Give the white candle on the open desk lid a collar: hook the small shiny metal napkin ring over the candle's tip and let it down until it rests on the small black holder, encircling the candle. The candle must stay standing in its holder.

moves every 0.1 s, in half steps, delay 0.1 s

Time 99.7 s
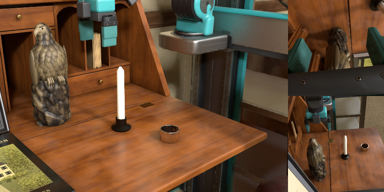C521 R469545476500600500565500424094e512443514

hold
R503498498503496500500
R508498494505488504500
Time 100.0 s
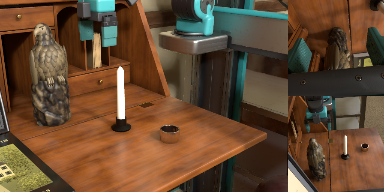C521 R469545476500600500566500425094e513443514

R513496491509480506500
R518494487512474506500
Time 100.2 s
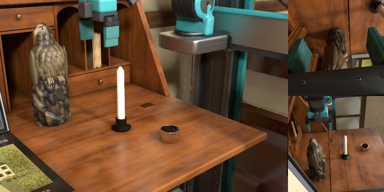C521 R470545475498600502569503428094e513443514

R521492485516468508500
R522492482516466508500
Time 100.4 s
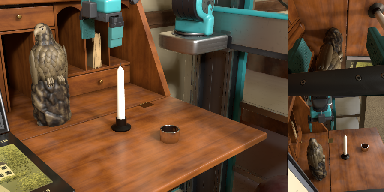C521 R472545474496600507576508435094e515443512

R523492481517466510500
R522494479517466510500
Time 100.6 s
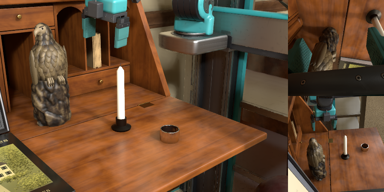C521 R474544472491599512583514446094e517443511

R522494479517464510500
R521496478516464508500
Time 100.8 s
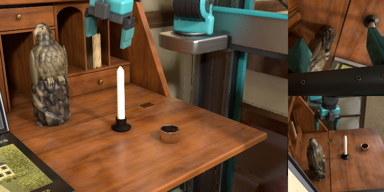C521 R476543470485598517589520458094e519443508

R522498476517466510500
R521500475517466510500
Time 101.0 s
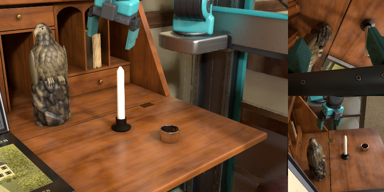C521 R479543467480596520593525472094e521444506

R521500475517466510500
R520500473517466510500
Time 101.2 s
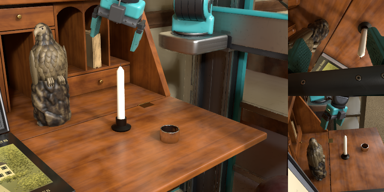C521 R482543464472593524594531489094e524445501

R519502472515466511500
R521506470515466511500
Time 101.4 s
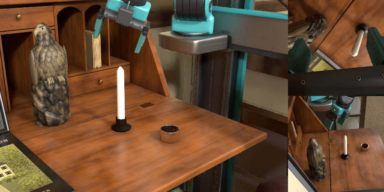C521 R484543461465590525594535503094e526446498

R521508470515466511500
R521508468517466513500
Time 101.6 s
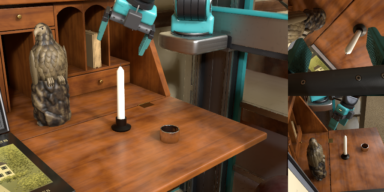C521 R485543459460588526592538513094e528447496

R519510469515466511500
R521514468517466510500
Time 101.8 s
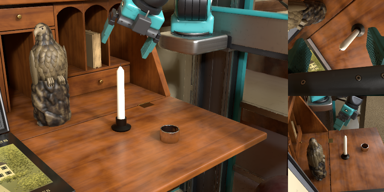C521 R487544455453585525588540527094e530449492

R522516469518466512500
R523518471517466513500
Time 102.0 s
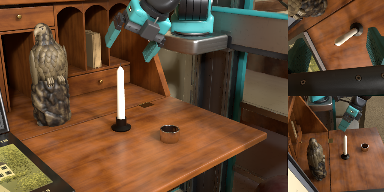C521 R490546451445580524580541543094e534452486

R523520474515466511500
R524522475517466510500
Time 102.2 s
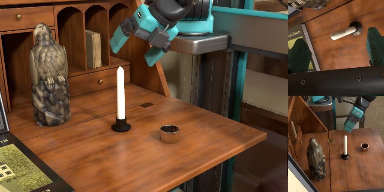C521 R492548449441577522574542552094e536453485

R524524475518468512500
R526526478518468512500
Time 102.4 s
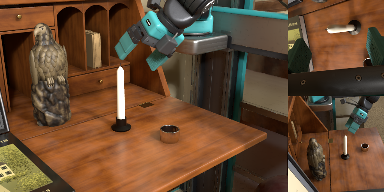C521 R495550446435574519565541564094e539456481

R526530481520468510500
R530532483520466510500
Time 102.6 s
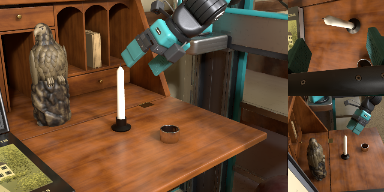C521 R497553444430570517556539574094e543459478

R530534483520466510500
R528532487520468510500
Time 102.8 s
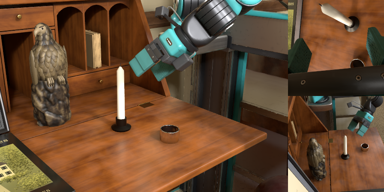C521 R500556442426566513545535583094e546463475

R528536487520468510500
R529536486520468510500
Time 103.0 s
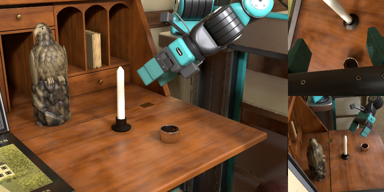C521 R504561441421561507530528591094e552468471

R531536485520468510500
R531536485520466510500
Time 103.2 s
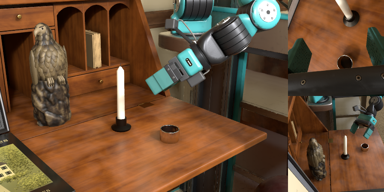C521 R506564439419559503521524595094e554470469

R529536486519466509500
R532538487519468509500
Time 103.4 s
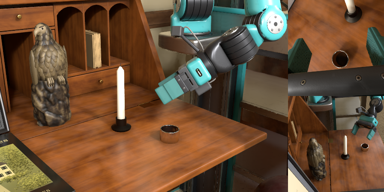C521 R510569437417555496505515599094e561476467

R531536488519470509500
R528534487517470510500
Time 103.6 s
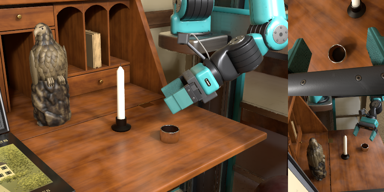C521 R514573436416553490493508599094e565481465

R522526489513476508500
R517520493509482506500
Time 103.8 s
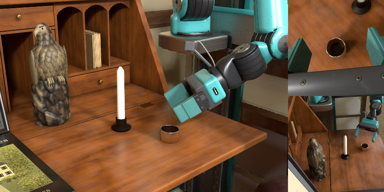C521 R516575435415551486486504599094e566482465

R510512497507490503500
R504506499503496500500
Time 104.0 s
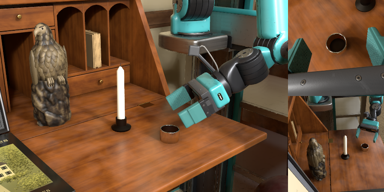C521 R517577434415550482480500598094e569485464

R502500499
hold
R500500500500500500492
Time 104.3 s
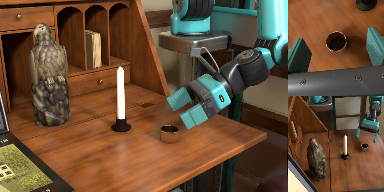C521 R518577434415550482479500598094e569486464

R493508497
R483522493500500500490
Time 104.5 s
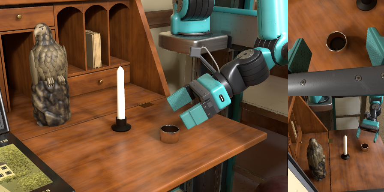C521 R518577434415550482479500598086e569486464

R476534490
R476540490500500500490
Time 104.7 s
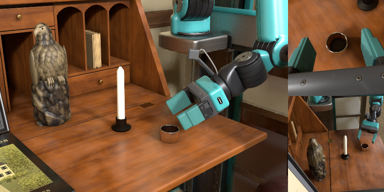C521 R516579434415550482479500598076e568488463

R478536494
R485524496
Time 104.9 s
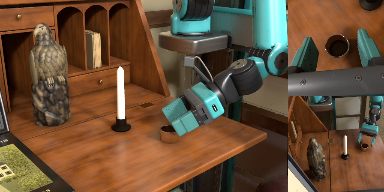C521 R513584433415550482479500598066e567491460

R493514497
R497506500
